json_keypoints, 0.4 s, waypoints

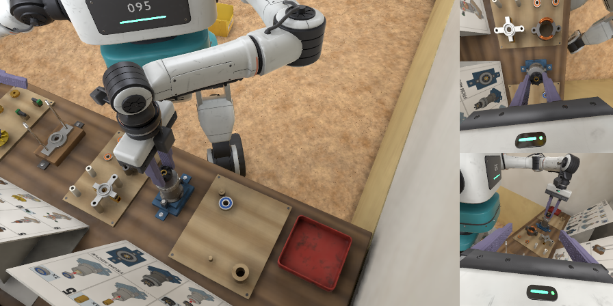R 304 -285 223, 20 91 -36, 98 -17 11, 128. L 450 0 119, 0 0 -100, -86 52 0, 32. Camera 842 119 788, -53 3 -85, 14 99 -6
{"right": {"points": [280.1, -394.1, 266.6, 231.7, -272.0, 215.2, 376.6, -297.3, 231.8]}, "left": {"points": [450.5, 0.3, 239.0, 427.6, 13.5, 119.1, 472.3, -13.6, 119.0]}}

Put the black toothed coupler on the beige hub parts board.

{"left": {"points": [450.7, -0.4, 239.1, 440.6, -3.6, 119.1, 459.4, 3.2, 119.1]}}
